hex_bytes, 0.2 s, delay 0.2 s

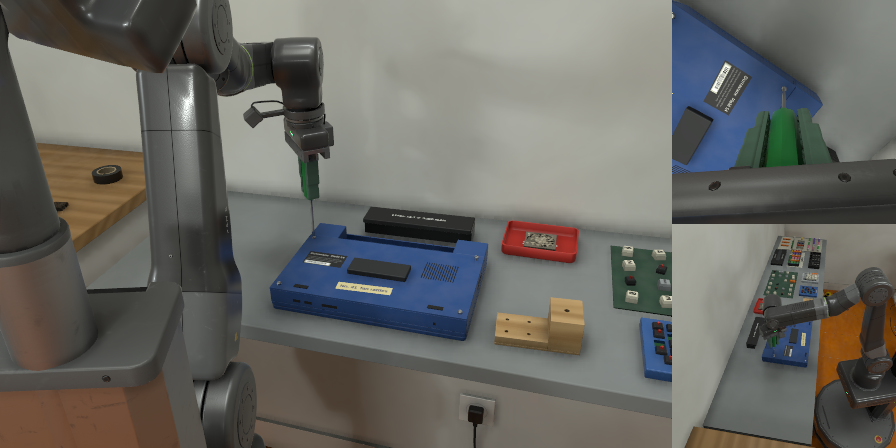R -71 473 1020, 0 100 0, -34 0 94, 24. Base. Camera 1438, -3 47 88, 100 5 0

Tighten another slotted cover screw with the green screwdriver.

8027FA8008027FAD56FFF800800800
